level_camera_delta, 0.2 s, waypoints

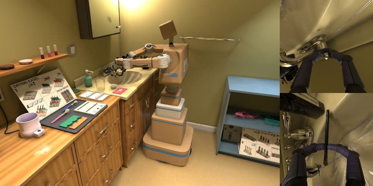R -276 648 1993, -67 70 24, 72 69 0, 3, tips 0 -10 130, 0 10 130. L -377 587 1884, -67 50 55, -74 -34 -59, 0, tips 0 6 145, 0 -4 145. Base. Camera 640, 0 41 91, 100 1 0

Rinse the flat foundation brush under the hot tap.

R501500501500500500497t500508495i500487491 L503498503500501500500t500474483i500533475 B500500500
